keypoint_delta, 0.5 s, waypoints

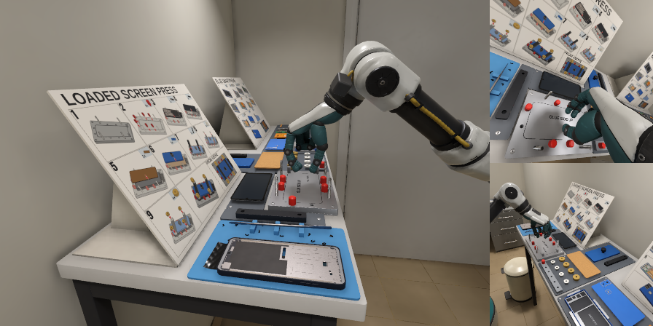R 120 180 517, -1 100 0, -83 -1 56, 19, tips 15 30 124, 24 64 125, 6 64 125, -10 40 66, -22 39 60. Base. Camera 240, -2 31 95, 100 6 0

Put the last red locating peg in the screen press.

R566505612496499500504499497t500500500i500500500m500500500r500500500l500500499 B500500500
